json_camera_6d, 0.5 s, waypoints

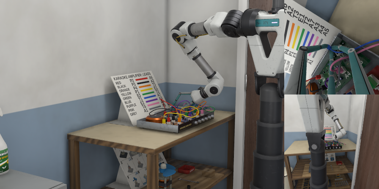R 197 82 2504, -73 41 55, 41 90 -14, 9, tips 0 -23 200, 5 2 201, -4 2 201. Base. Camera 1345, 0 -99 -15
{"arm": {"position": [0.197, 0.082, 2.504], "rotation": [0.551, -0.121, 0.826, 0.408, 0.902, -0.140], "gripper": 0.009, "thumb": [0.000, -0.023, 0.200], "index": [0.005, 0.002, 0.201], "middle": [-0.004, 0.002, 0.201]}, "base": [0.000, 0.000, 0.000]}

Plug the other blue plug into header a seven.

{"arm": {"position": [0.194, 0.077, 2.505], "rotation": [0.551, -0.120, 0.826, 0.406, 0.903, -0.140], "gripper": 0.007, "thumb": [0.000, -0.013, 0.197], "index": [-0.007, -0.005, 0.195], "middle": [0.007, -0.004, 0.195]}, "base": [0.000, 0.000, 0.000]}
